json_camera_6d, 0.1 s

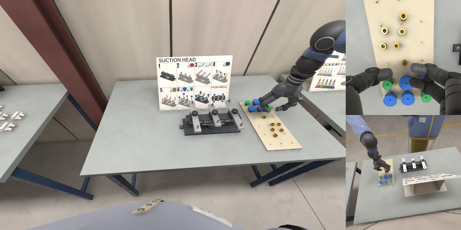R 529 -28 684, 1 66 75, -100 -6 7, 32, tips 0 -32 159, 15 22 160, -15 22 160. Base. Camera 577, -1 -66 -75
{"arm": {"position": [0.529, -0.028, 0.684], "rotation": [-0.093, 0.747, -0.658, -0.996, -0.060, 0.072], "gripper": 0.032, "thumb": [0.000, -0.032, 0.159], "index": [0.015, 0.022, 0.160], "middle": [-0.015, 0.022, 0.160]}, "base": [0.000, 0.000, 0.000]}

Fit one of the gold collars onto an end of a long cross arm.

{"arm": {"position": [0.529, -0.026, 0.686], "rotation": [-0.094, 0.748, -0.657, -0.996, -0.061, 0.073], "gripper": 0.024, "thumb": [0.000, -0.027, 0.159], "index": [0.015, 0.019, 0.160], "middle": [-0.015, 0.019, 0.160]}, "base": [0.000, 0.000, 0.000]}
